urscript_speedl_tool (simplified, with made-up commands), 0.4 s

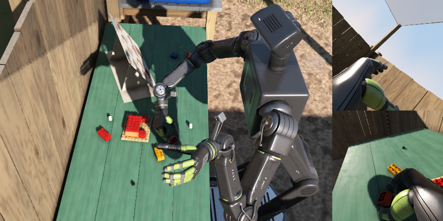R 53 1484 1173, 57 72 -39, -58 1 -82, 29, tips 15 17 124, 15 78 125, 7 44 74, -10 41 66, -21 39 59. L 8 890 629, -98 -16 -11, -16 35 92, 96, tips 15 12 123, 21 -106 124, 4 -106 125, -13 -107 122, -28 -104 102. Base. Camera 1512, 1 74 67, 100 -2 0

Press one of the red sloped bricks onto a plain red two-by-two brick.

right: speedl(in_tool([-0.023, 0.005, 0.026, 0.00, 0.00, 0.00]), a=5)
right: rq_move(191)
right: set_thumb([0.000, 0.002, 0.000])
right: set_index([0.000, -0.006, 0.000])
right: set_middle([-0.001, 0.002, 0.002])
right: set_ring([0.000, 0.000, 0.000])
right: set_little([0.000, 0.000, 0.000])
left: speedl(in_tool([0.000, 0.000, 0.000, 0.00, 0.00, 0.00]), a=5)
left: rq_move(0)
left: set_thumb([0.000, 0.000, 0.000])
left: set_index([0.000, 0.000, 0.000])
left: set_middle([0.000, 0.000, 0.000])
left: set_ring([0.000, 0.000, 0.000])
left: set_little([0.000, 0.000, 0.000])
set_base([0.000, 0.000, 0.000])
